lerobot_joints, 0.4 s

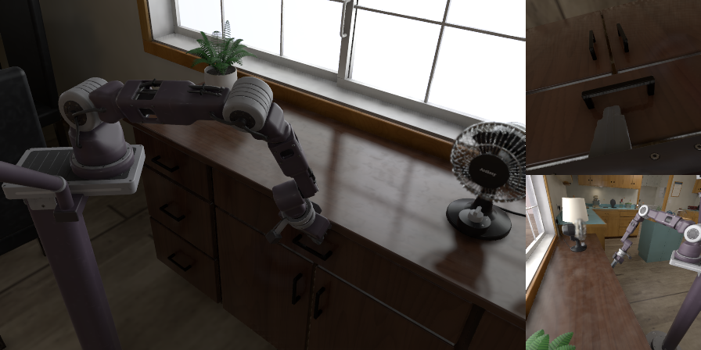R joints 26 77 22 87 65 10 -132, 590 5 87, 38 38 -84, -71 71 0, 0. Camera 387 -815 856, 6 82 -57, 100 -7 0
{"j1.pos": 25.7, "j2.pos": 76.6, "j3.pos": 21.7, "j4.pos": 87.0, "j5.pos": 65.1, "j6.pos": 10.1, "j7.pos": -131.5, "grip.pos": 0}

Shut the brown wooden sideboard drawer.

{"j1.pos": 23.8, "j2.pos": 76.6, "j3.pos": 20.6, "j4.pos": 85.5, "j5.pos": 65.6, "j6.pos": 11.1, "j7.pos": -130.1, "grip.pos": 0}
